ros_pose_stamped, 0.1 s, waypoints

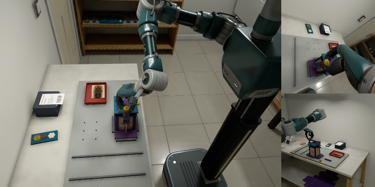R 512 -23 235, 0 1 -100, 72 -69 -1, 23, tips 14 27 124, 24 66 125, 5 64 125, -10 43 56, -22 42 51. Base. Camera 609 552 916, -18 -68 -71, -98 20 6
pose: {position: {x: 0.5121, y: -0.0233, z: 0.2351}, orientation: {x: -0.919, y: -0.393, z: -0.001, w: 0.006}}
gripper: {position: 0.0234}
thumb: {thumb_x: 0.0143, thumb_y: 0.0269, thumb_z: 0.1241}
index: {index_x: 0.0237, index_y: 0.0661, index_z: 0.1254}
middle: {middle_x: 0.0055, middle_y: 0.0644, middle_z: 0.1253}
ring: {ring_x: -0.0104, ring_y: 0.0426, ring_z: 0.0558}
little: {little_x: -0.0219, little_y: 0.0415, little_z: 0.0512}
base: {forward: 0.0000, left: 0.0000, turn_left: 0.000}

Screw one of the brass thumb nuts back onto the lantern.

pose: {position: {x: 0.5115, y: -0.0242, z: 0.2346}, orientation: {x: -0.792, y: -0.611, z: 0.000, w: 0.007}}
thumb: {thumb_x: 0.0143, thumb_y: 0.0273, thumb_z: 0.1241}
index: {index_x: 0.0238, index_y: 0.0664, index_z: 0.1254}
middle: {middle_x: 0.0059, middle_y: 0.0635, middle_z: 0.1251}
ring: {ring_x: -0.0106, ring_y: 0.0428, ring_z: 0.0554}
little: {little_x: -0.0214, little_y: 0.0415, little_z: 0.0512}
base: {forward: 0.0001, left: 0.0001, turn_left: 0.000}
